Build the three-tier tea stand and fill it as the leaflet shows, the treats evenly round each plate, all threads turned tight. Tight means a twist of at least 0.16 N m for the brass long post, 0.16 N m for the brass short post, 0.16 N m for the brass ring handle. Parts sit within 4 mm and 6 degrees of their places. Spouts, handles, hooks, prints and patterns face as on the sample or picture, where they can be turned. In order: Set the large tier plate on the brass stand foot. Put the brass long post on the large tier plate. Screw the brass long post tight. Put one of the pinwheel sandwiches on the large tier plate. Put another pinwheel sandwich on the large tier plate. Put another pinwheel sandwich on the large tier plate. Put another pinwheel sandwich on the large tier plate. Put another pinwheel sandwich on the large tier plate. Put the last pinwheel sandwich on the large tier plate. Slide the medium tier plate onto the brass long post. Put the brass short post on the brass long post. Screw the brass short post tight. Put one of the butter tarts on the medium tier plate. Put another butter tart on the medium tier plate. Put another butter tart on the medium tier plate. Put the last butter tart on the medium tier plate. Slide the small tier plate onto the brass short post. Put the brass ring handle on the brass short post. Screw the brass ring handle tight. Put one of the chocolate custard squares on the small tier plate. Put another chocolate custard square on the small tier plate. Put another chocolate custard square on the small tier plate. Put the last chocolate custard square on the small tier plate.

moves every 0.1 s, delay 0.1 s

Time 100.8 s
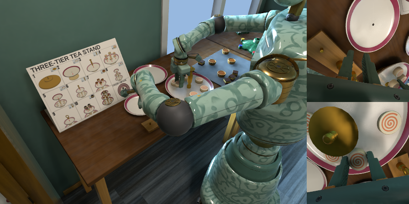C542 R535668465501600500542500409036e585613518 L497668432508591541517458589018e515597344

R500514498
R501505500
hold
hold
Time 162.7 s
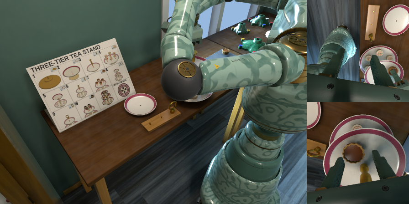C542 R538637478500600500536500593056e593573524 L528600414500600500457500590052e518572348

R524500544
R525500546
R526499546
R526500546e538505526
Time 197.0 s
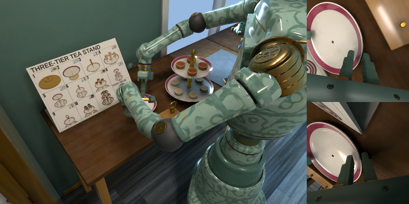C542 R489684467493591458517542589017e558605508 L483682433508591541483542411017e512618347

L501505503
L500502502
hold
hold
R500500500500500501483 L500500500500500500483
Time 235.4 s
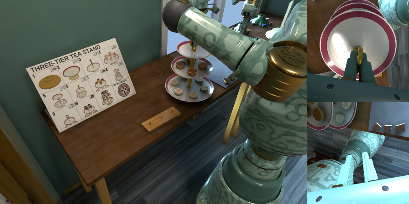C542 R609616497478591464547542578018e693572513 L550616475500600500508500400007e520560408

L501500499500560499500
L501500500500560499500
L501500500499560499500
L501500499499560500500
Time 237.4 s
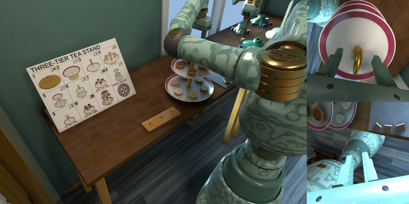C542 R609616497478591464547542578018e693572513 L550617475500600500421500561068e522583411

L500499499500442500500
L500499499500440500500
L500499500500440500500e497482497
L500499500500440500500
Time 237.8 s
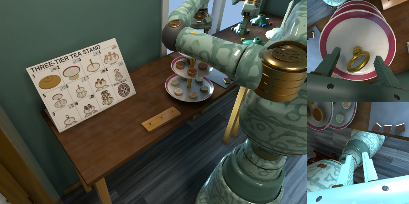C542 R609616497478591464547542578018e693572513 L550617475500600500401500487068e520574410

L500500500500440500500
L500499499500441501500
L500499499500441501500
L500499499500440500500
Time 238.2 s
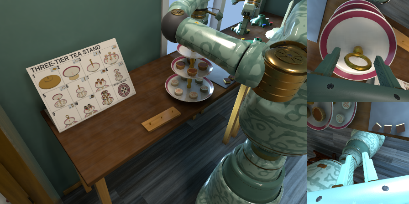C542 R609616497478591464547542578018e693572513 L550617475500600500448500415068e520566409

L500499500500440500500
L500499500500440500500
L501499499500440500500
L501499499500445500460
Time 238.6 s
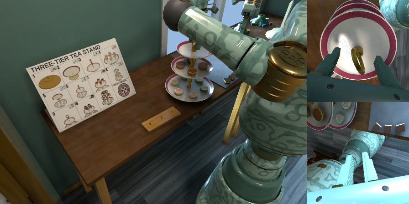C542 R609616497478591464547542578018e693572513 L550617475500600500535500406068e521557408

L500499500500465500460
L500500500500488500460
L500500499500498500472
hold
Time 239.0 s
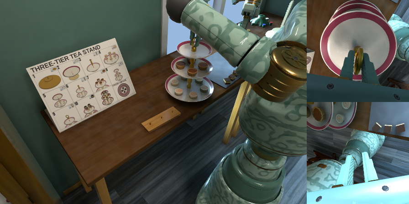C542 R609616497478591464547542578018e693572513 L550617475500600500578500437013e523552408

hold
L500499499500505500500
L500500500500524500500
L500500500500545500500
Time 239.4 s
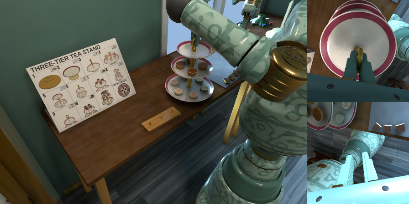C542 R609616497478591464547542578018e693572513 L550617475500600500576500435007e523552408

L500500499500554500500
L500500500500556499500
L500500500499557499500e497519501
L500500500500557499500
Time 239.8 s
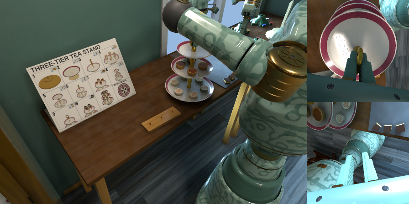C542 R609616497478591464547542578018e693572513 L550617475500600500513500401007e520560408

L500500500500556499500
L500500500499556499500
L500500500499556499500
L500500500500556499500
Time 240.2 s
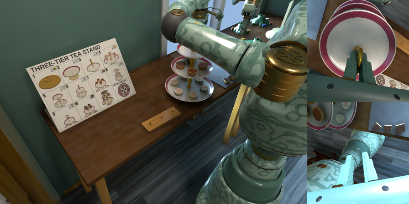C542 R609616497478591464547542578018e693572513 L550617475500600500434500425007e520568409

L500500500499556499500
L500500500499556500500
L500500500500557500500
L500500500499557500500
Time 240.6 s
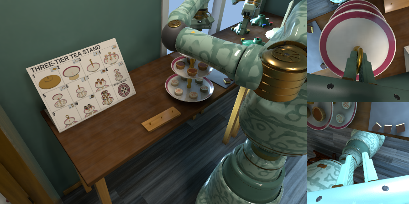C542 R609616497478591464547542578018e693572513 L550617475500600500400500498007e520577410

L501500500499556500500
L501500500500552500500
L501500500500533500500
L501500500500512500500
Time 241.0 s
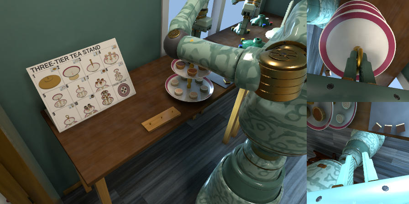C542 R609616497478591464547542578018e693572513 L550617475500600500431500572007e523584411

hold
hold
L501500500500500500537
hold
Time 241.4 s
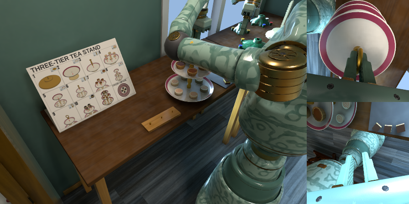C542 R609616497478591464547542578018e693572513 L550617475500600500439499579007e523585411

hold
hold
L500500500500496500524
L500499500500475500500
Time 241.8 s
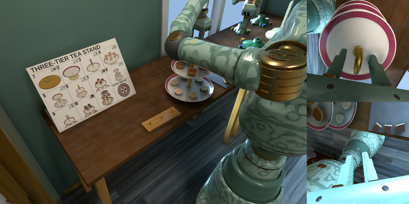C542 R609616497478591464547542578018e693572513 L550617475500600500439500579059e523585411

L500499499500453500500e495486498
L500499499500442500500
L500500499500440500500
L499499499500440500500
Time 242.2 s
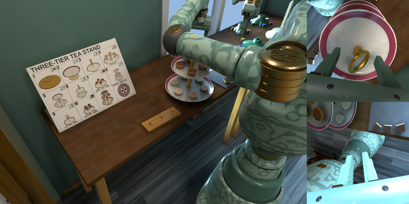C542 R609616497478591464547542578018e693572513 L550617475500600500402500521068e521580410

L500499500500440500500
L501499500500441500500
L500499499500441500500
L500499499500440500500
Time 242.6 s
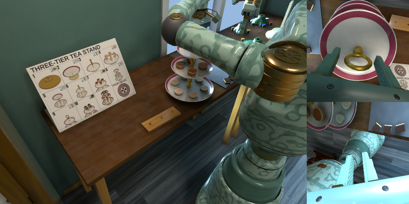C542 R609616497478591464547542578018e693572513 L550617475500600500422500437068e520570409

L500499499500440501500
L500499500500440501500
L501499500500441500500
L500499500500441500500
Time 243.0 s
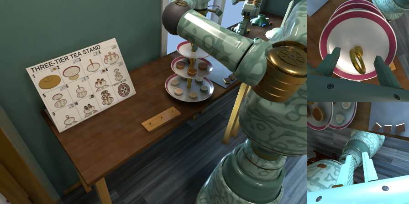C542 R609616497478591464547542578018e693572513 L550617475500600500501500400068e520561408

L500499499500445500460
L500499499500465500460
L501500499500487500460
L500500500500498500472
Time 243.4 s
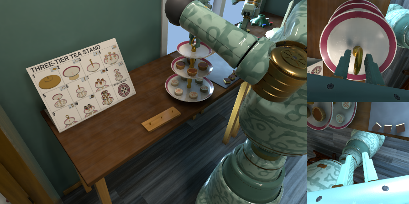C542 R609616497478591464547542578018e693572513 L550617475500600500561500421028e522554408

hold
hold
L500499500500505500500
L500499500500524500500
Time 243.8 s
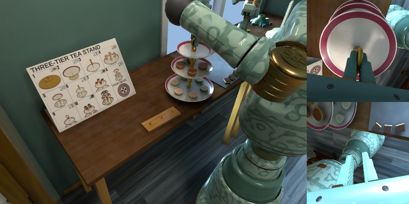C542 R609616497478591464547542578018e693572513 L550617475500600500561500421007e522554408

L500500500500544499500
L500500500500554499500
L500500500500556499500
L500500500500556499500
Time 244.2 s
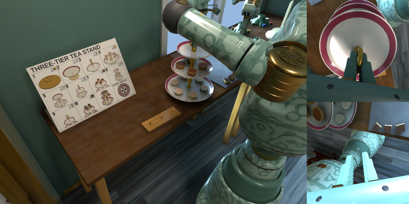C542 R609616497478591464547542578018e693572513 L550617475500600500500500400007e521560408

L500500500500556499500
L500500500499556499500
L500500500499555499500
L500500500499556499500
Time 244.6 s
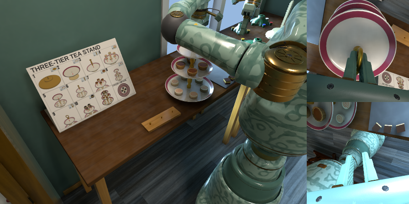C542 R609616497478591464547542578018e693572513 L550617475500600500426500433007e520569409

L500500500499556500500
L500500500499556500500
L500500500499554500500
L500500500499544500500
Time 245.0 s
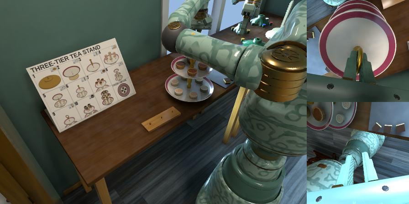C542 R609616497478591464547542578018e693572513 L550617475500600500400500510007e520577410

L500500500499534500500
L500500500499529500500
L500500500499528500500
L500500500500528500500
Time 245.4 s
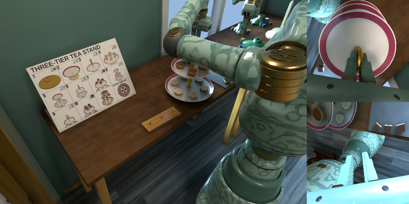C542 R609616497478591464547542578018e693572513 L550617475500600500418500557007e522582410

L500500500500526500500
L500500500500516500500
L501500500500507500500
hold
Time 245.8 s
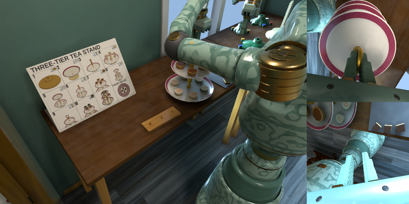C542 R609616497478591464547542578018e693572513 L550617475500600500438500579007e523585411

hold
L500500500500505500500
L500500500500508500500
hold
